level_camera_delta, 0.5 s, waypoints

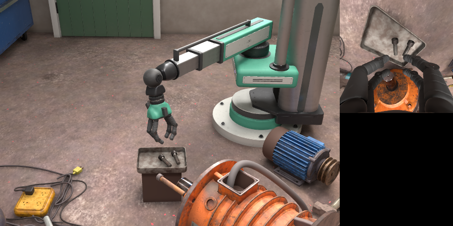R -31 901 1322, 16 96 -22, 81 0 58, 29, tips 19 -22 146, 18 23 146, -18 22 147, -18 -23 146. Camera 1184, 0 51 86, 100 1 0

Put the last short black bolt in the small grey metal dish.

R500447500501500501500t500500499i500500500m500500500
